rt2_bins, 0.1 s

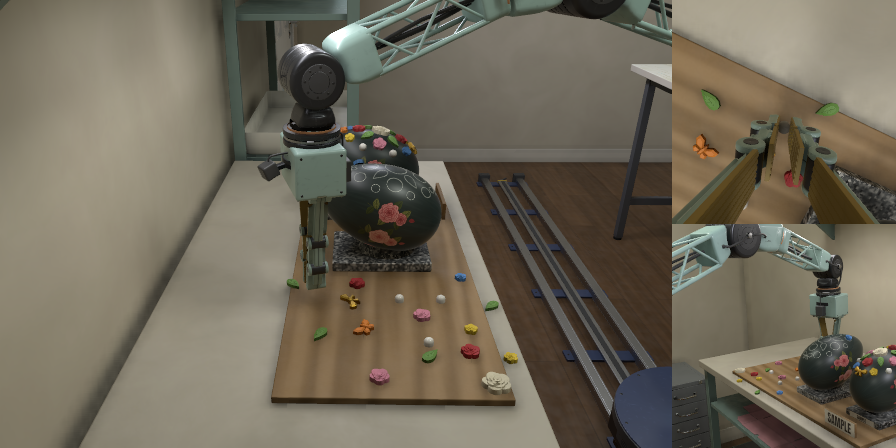R 1040 362 927, 1 -1 -100, 31 -95 1, 13. Base. Camera 965 1257 1446, 4 -90 -43, -100 -4 -1

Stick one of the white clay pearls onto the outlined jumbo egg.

0 117 125 139 120 122 129 241 128 128 128
